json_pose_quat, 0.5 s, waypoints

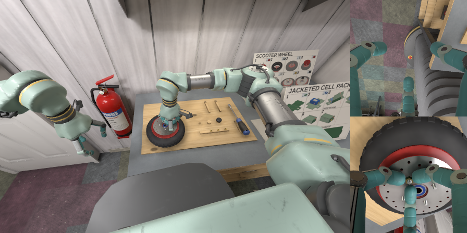R 462 -75 74, 0 0 -100, -33 95 0, 14, tips 0 -14 134, 15 5 134, -11 9 133. L 394 241 148, 0 0 -100, 54 -84 0, 70, tips 0 43 147, 37 -21 147, -37 -21 147. Base. Head -13 49. Camera 102 -16 564, 63 -14 -76, -22 -98 0
{"right": {"position": [0.462, -0.075, 0.074], "rotation": [0.000, -0.165, 0.986, 0.002], "gripper": 0.014, "thumb": [0.000, -0.014, 0.134], "index": [0.015, 0.005, 0.134], "middle": [-0.011, 0.009, 0.133]}, "left": {"position": [0.394, 0.241, 0.148], "rotation": [0.001, 0.959, 0.282, 0.002], "gripper": 0.070, "thumb": [0.000, 0.043, 0.147], "index": [0.037, -0.021, 0.147], "middle": [-0.037, -0.021, 0.147]}, "base": [0.000, 0.000, 0.000], "head": [-0.220, 0.861]}

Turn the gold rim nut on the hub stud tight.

{"right": {"position": [0.462, -0.075, 0.075], "rotation": [-0.001, -0.369, 0.929, 0.000], "gripper": 0.017, "thumb": [0.000, -0.016, 0.134], "index": [0.015, 0.007, 0.133], "middle": [-0.014, 0.008, 0.133]}, "left": {"position": [0.393, 0.241, 0.148], "rotation": [0.007, 0.959, 0.282, 0.001]}, "base": [0.000, -0.001, 0.000]}
